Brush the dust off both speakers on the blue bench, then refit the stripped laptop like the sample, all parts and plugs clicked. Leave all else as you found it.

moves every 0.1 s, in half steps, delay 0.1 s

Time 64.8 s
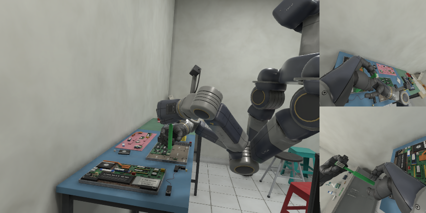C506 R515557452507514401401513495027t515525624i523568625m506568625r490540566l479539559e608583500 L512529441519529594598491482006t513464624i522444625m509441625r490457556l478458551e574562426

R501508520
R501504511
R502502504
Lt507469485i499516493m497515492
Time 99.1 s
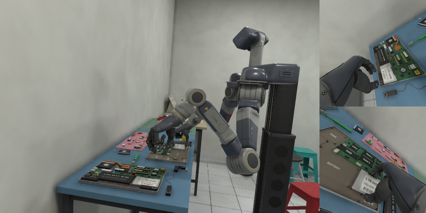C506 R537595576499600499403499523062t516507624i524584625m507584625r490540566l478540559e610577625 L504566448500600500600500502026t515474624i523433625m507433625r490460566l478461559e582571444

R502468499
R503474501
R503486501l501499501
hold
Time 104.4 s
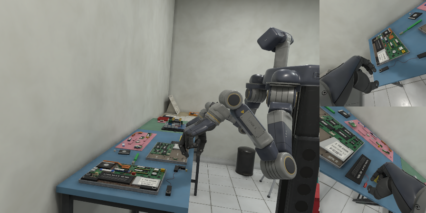C506 R560592615500600499402500519009t515530624i515564625m506544574r490540566l479539559e657571628 L533566441500600500600500502026t515474624i523433625m507433625r490460566l478461559e611572437

R502518499502500499500
R502534499
R504536498
R503530501
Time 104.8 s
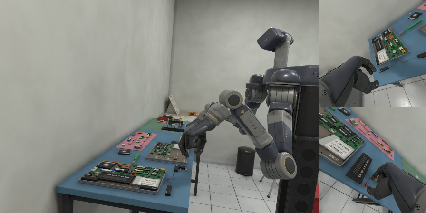C506 R560596615500600500402500519012t515528624i515565625m506544574r490540566l479539559e658572626 L533566441500600500600500502026t515474624i523433625m507433625r490460566l478461559e611572437

R502520499
R502508499
hold
hold
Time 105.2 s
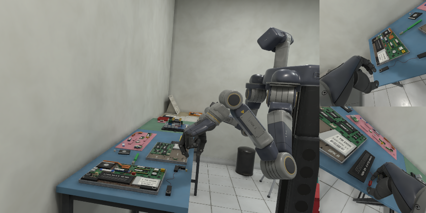C506 R560601615500600500402500519012t515528624i515565625m506544574r490540566l479539559e659574624 L533566441500600500600500502026t515474624i523433625m507433625r490460566l478461559e611572437

Rt500504500i500496500
R503500501t500505500
Rt500505500i500495500
Rt500504500i500495500
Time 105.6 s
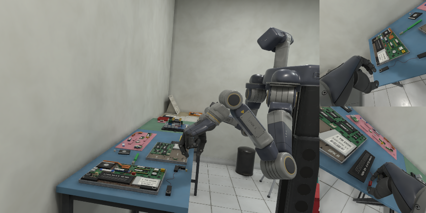C506 R560601615500600500402500519008t515531624i515563625m506543574r490540566l479539559e659574624 L533566441500600500600500502026t515474624i523433625m507433625r490460566l478461559e611572437

Rt500499500i501495500
Ri501493500
Rt501505499i501494498
Rt501509498i501493497m500500497r500500497l500500498
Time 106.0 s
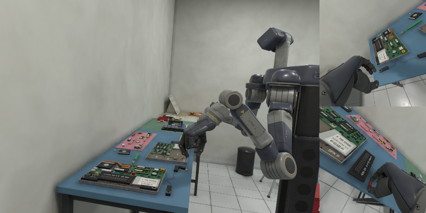C506 R560601615500600500402500519006t515530625i516560626m506543574r490540566l479539559e659574624 L533566441500600500600500502026t515474624i523433625m507433625r490460566l478461559e611572437

R502498499t501510498i501493497l501500497
R502490499500504500500i501493498m500500497r500500497
R501480497500508500500m500500497r500500497l501501497
R497484490500524500500m500500497
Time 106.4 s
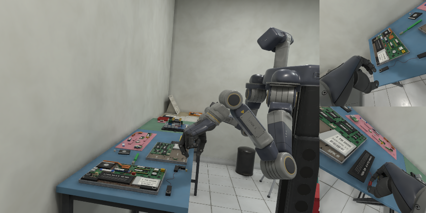C506 R560600615500600500402500520004t515532625i516559626m506544571r490540563l479539557e659574624 L533566441500600500600500502026t515474624i523433625m507433625r490460566l478461559e611572437

R495492485500544500500m500500497r500501498e464518478
R493496481500556500500m500500497r500501498l500501498e452520472
R491498478500560500500e444516473
R491500478502562499500e436510479
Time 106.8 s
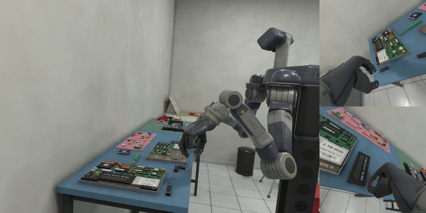C506 R559598612500600499412500547005t515532625i516559626m506544568r490541560l479540554e652577620 L533566441500600500600500502026t515474624i523433625m507433625r490460566l478461559e611572437

R492500479502558499500e432504485
R495498485500544500500e446500491
R497498490500528500500e464496496
R500500496500514500500e479496499
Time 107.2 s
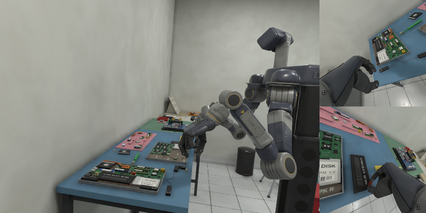C506 R557598607500600500439501579005t515532625i516559626m506544567r490541559l479541553e639579616 L533566441500600500600500502026t515474624i523433625m507433625r490460566l478461559e611572438

hold
hold
R503498501500500500500
hold
hold
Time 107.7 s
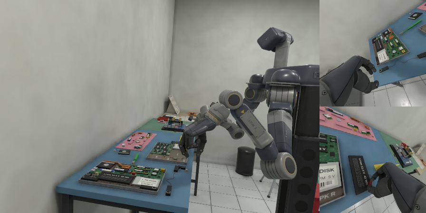C506 R557598607501600500444500583005t515532625i516559626m506544567r490541559l479541553e637578615 L533566441500600500600500502026t515474624i523433625m507433625r490460566l478461559e611571438

R501504502498500501500
R502508504
R504506503
R503504501
hold
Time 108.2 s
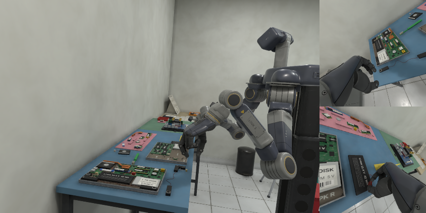C506 R557599607500600499444501583005t515532625i516559626m506544567r490541559l479541553e638579615 L533566441500600500600500502026t515474624i523433625m507433625r490460566l478461559e611571438

hold
Ri501493498r499501499
Rt501505499i501496499m500500501r499500501l501500501
Rt500501499i500501499m500500502r500500503l500500503
Rt500498500i499505500m500498505r500499504l500500504
Rt500498500i499505500
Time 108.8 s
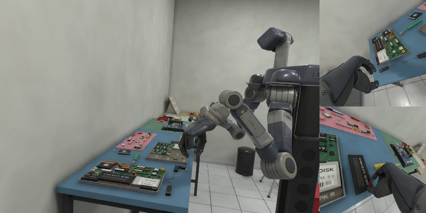C506 R557599607500600499444501583006t515531624i516560625m506544568r490541561l479541555e638579615 L533566441500600500600500502026t515474624i523433625m507433625r490460566l478461559e611571438

Rt500498500i499505500m500499504r500500502l500500502
Rr500500502
Rm500501502r500500502l500499501
R503496501i500501500r500500502
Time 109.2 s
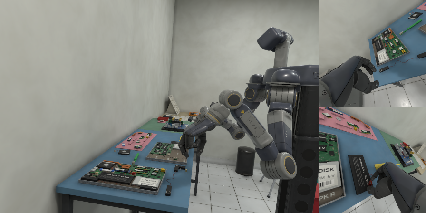C506 R557599607500600499444501583009t515529624i515565625m507542573r490540564l478541558e638579615 L533566441500600500600500502026t515474624i523433625m507433625r490460566l478461559e611571438

R502482499i500499500l500499501
R500466500r500500501
R501460502
R503462501
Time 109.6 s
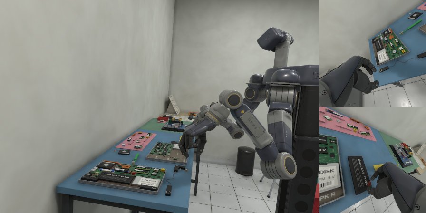C506 R557594607500600499444501583009t515529624i515565625m507543574r490540566l478540559e635577617 L533566441500600500600500502026t515474624i523433625m507433625r490460566l478461559e611571438

R503476501
R503488501
hold
hold
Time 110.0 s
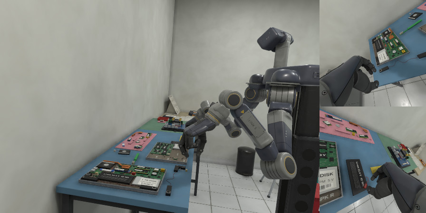C506 R557590607500600499444501583009t515529624i515565625m507543574r490540566l478540559e633576618 L533566441500600500600500502026t515474624i523433625m507433625r490460566l478461559e611571438

hold
R505472511500496500500 L506502539500512500500t500508500i500491500m500491500
R512444528500490500500e491480531 L508506579500524500500t500515500i500484500m500484500
R522442556498480501500e520480539 L510510605500532500500t500514500
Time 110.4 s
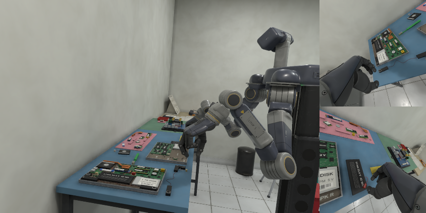C506 R557588608500600499443501582009t515529624i515565625m507543574r490540566l478539559e632576618 L534566444500600500600500498029t515475624i523431625m507431625r490460566l478461559e611572438

R532452580498470501500e551488535 L511510620500536500500
R536460594501464502500e566492529 L513508623500538500500
R539464599501462502500e567488527 L512510622501538502500
R539464599500462500500e561482527 L511512620501536502500
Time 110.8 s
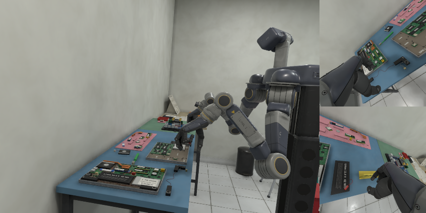C506 R562576624500600499427501569009t515529624i515564625m507543574r490540566l478539559e641572626 L535569469500600500596500472056t515489624i523417625m507417625r490460566l478461559e608574443

R538464597502462499500e552476528 L511510620500536500500
R534468590503466501500e542476526 L510510618502538499500
R530472577501470502500e532476524 L510512618502538499500
R520482548500480500500 L511512620501538502500
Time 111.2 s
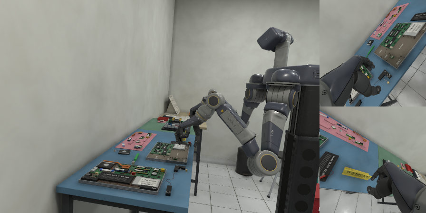C506 R570569645500600500411500546009t515529624i515564625m507543574r490540566l478539559e653568632 L537571496500600499584500446057t515489624i523417625m507417625r490460566l478461559e601574448

R511490521500490500500 L510510618501536502500
R504496504 L510510618502536499500
L510510618503536501500e444476535
L510510618503538501500
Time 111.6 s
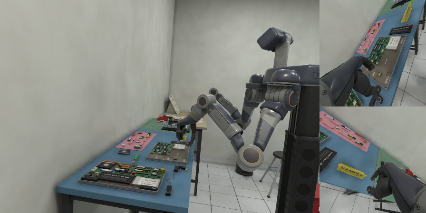C506 R572566653500600499407500537009t515529624i515564625m507543574r490540566l478539559e655565635 L538574523500600499566499425057t515489624i523417625m507417625r490460566l478461559e590571455

L510510618501538502500
L510510618501536502500
L510510618503536501500
L510510618503538501500
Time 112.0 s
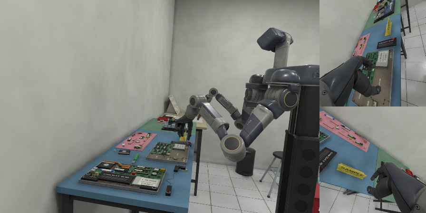C506 R572566653500600500407500537009t515529624i515564625m507543574r490540566l478539559e655565635 L540577550500600499542499409057t515489624i523417625m507417625r490460566l478461559e578564466

L509510616503538501500
L509510616503536501500e467454586
L509510619501536502500e474448594
L508510617501536502500
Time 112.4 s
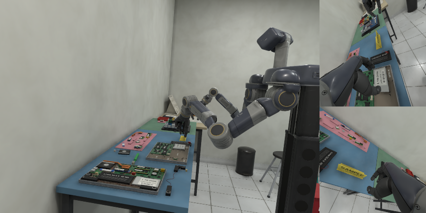C506 R572567653500600499407500537009t515529624i515564625m507543574r490540566l478539559e655565635 L542579577500600499514499401057t515489624i523417625m507417625r490460566l478461559e569556483

L508512613503536501500
L508528590503530501500
L506544564503520501500
L500542531503510501500
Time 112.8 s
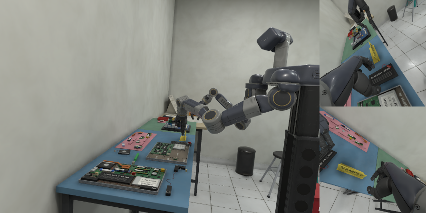C506 R572567653500600499407500537009t515529624i515564625m507543574r490540566l478539559e655565635 L543584601499600499487499401057t515489624i523417625m507417625r490460566l478461559e568545506

L498530505
L500516496
hold
hold
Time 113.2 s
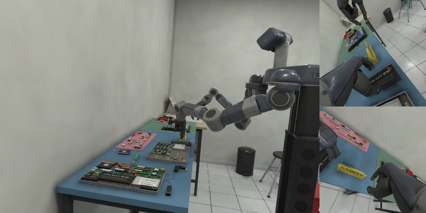C506 R572567653500600499407500537009t515529624i515564625m507543574r490540566l478539559e655565635 L543591606499600500483500401057t515489624i523417625m507417625r490460566l478461559e571545512

hold
L501500497
hold
hold
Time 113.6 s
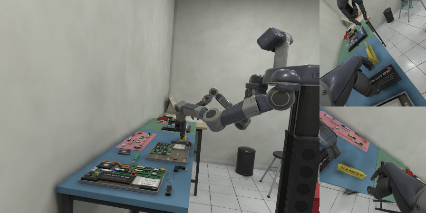C506 R572567653500600499407500537009t515529624i515564625m507543574r490540566l478539559e655565635 L543591606499600500483500401057t515489624i523417625m507417625r490460566l478461559e571545511

hold
R503498496 L501496497
L502496495
hold
hold
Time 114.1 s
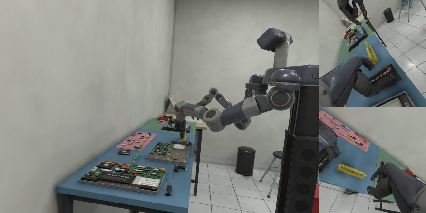C506 R573567652500600499407500537009t515529624i515564625m507543574r490540566l478539559e655565635 L543591605499600500483500401057t515489624i523417625m507417625r490460566l478461559e571545511

L502498499
R501498497
L501508497
L499526494499500498500
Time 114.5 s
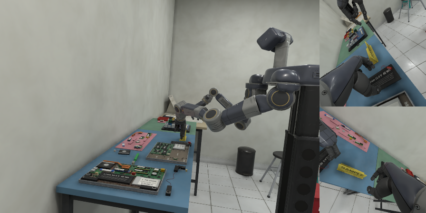C506 R572567652500600499407500537009t515529624i515564625m507543574r490540566l478539559e655565635 L543591605499600500483500401057t515489624i523417625m507417625r490460566l478461559e571545511

L498538492499502498500
L499538494
R503498496 L502528495
L503514496
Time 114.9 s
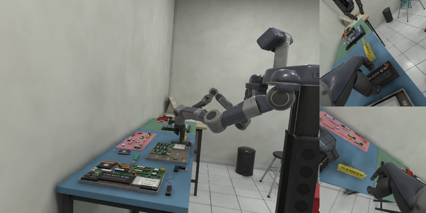C506 R572567652500600499407500537009t515529624i515564625m507543574r490540566l478539559e655565635 L543599604500600499482499402057t515489624i523417625m507417625r490460566l478461559e573548512

L502504499
Lm499500500
hold
hold
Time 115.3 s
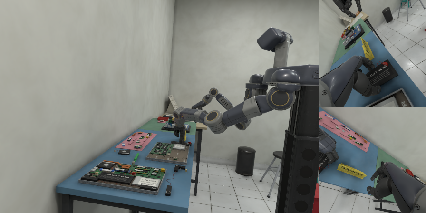C506 R573566652500600499407500537009t515529624i515564625m507543574r490540566l478539559e655565635 L543600605500600500482500402057t515489624i523417625m506417625r490460566l478461559e573548512

L503498496t500495500
R501498497 L503496496
Lt500495500
Lt501494499i500504500m500504499
Li500505500r500500498l501500499
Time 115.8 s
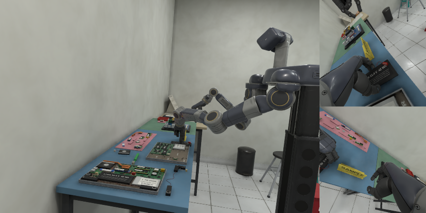C506 R572567652500600499407500537009t515529624i515564625m507543574r490540566l478539559e655565635 L543600605500600500482500402055t515486624i523417625m506417625r490460566l478461559e573548512

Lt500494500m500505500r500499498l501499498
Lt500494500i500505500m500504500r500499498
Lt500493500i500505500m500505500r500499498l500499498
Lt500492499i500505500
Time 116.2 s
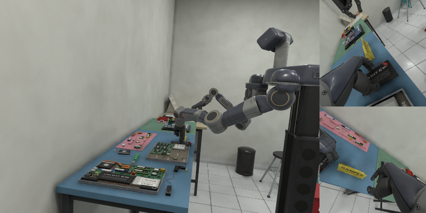C506 R573566652500600499407500537009t515529624i515564625m507543574r490540566l478539559e655565635 L543600605500600500482500402046t515482624i523421625m506420625r490459564l479460558e573548512

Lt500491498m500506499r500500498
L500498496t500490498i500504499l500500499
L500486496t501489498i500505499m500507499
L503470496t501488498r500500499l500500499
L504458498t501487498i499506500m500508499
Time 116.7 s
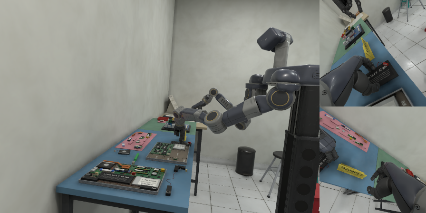C506 R572567652500600499407500537009t515529624i515564625m507543574r490540566l478539559e655565635 L543599604500600499482500402045t515482624i524423625m506420625r490459562l479460556e573548512

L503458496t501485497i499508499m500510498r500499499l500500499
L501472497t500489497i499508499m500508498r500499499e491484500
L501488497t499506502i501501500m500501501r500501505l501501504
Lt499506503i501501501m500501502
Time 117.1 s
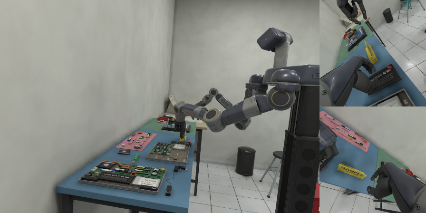C506 R573566652500600499407500537009t515529624i515564625m507543574r490540566l478539559e655565635 L543591604500600500482500402019t516465621i523432624m506431623r490459561l478460555e571545511

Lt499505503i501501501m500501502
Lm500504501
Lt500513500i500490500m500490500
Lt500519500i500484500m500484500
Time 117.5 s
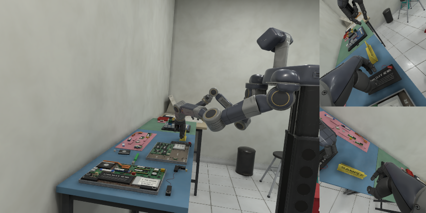C506 R572567652500600499407500537009t515529624i515564625m507543574r490540566l478539559e655565635 L543591604500600500482500402022t515471624i524433625m506433625r490460566l479461559e570545511

L501498497
hold
hold
hold
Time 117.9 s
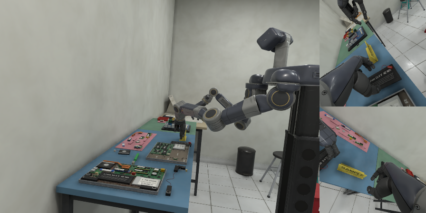C506 R572567652500600499407500537009t515529624i515564625m507543574r490540566l478539559e655565635 L543591604500600500482500402056t515488624i524418625m506418625r490460566l479461559e570545511

hold
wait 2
L503496496
hold
L503500496
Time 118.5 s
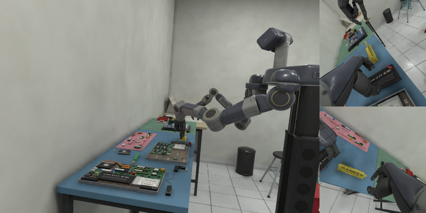C506 R572567652500600499407500537009t515529624i515564625m507543574r490540566l478539559e655565635 L543591604500600500482500402057t515490624i524417625m506417625r490460566l479461559e570545511

hold
hold
hold
L503500496501504502500
L502500495502508499500
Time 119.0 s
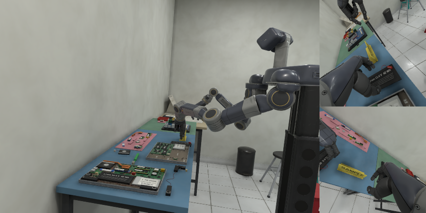C506 R572567652500600499407500537009t515529624i515564625m507543574r490540566l478539559e655565635 L543591604500600500482500402057t515490624i524417625m506417625r490460566l479461559e570545511

L502500495502508499500
hold
L503500496500502500500
hold
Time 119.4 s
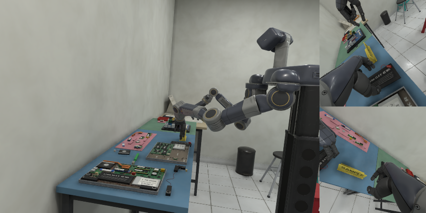C506 R572567652500600499407500537009t515529624i515564625m507543574r490540566l478539559e655565635 L543591604500600500478500403057t515490624i524417625m506417625r490460566l479461559e570545511

hold
hold
L501516497
L501534497
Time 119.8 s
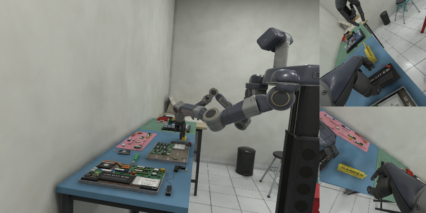C506 R573566652500600499407500537009t515529624i515564625m507543574r490540566l478539559e655565635 L543593604500600500477500403057t515490624i524417625m506417625r490460566l479461559e571545512

L501538497499500498500
L501532497
L501520497
L503508496
